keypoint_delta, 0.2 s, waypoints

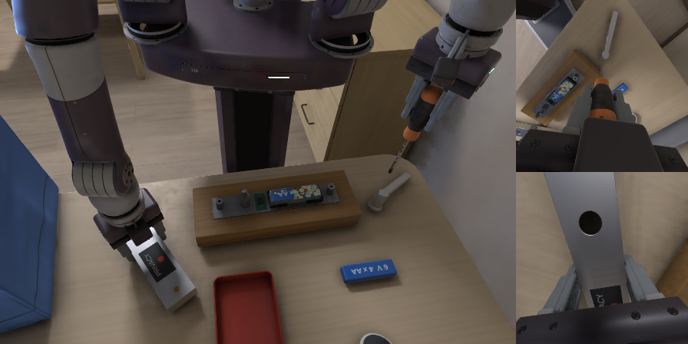R -206 589 284, 0 100 2, 77 -1 64, 58. L 269 351 394, 0 100 0, 70 0 -71, 30. Base. Camera 621, 2 79 62, 100 -2 0

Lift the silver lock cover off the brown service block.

R500509501508499505492500493 L500500500493499506506500494 B500500500
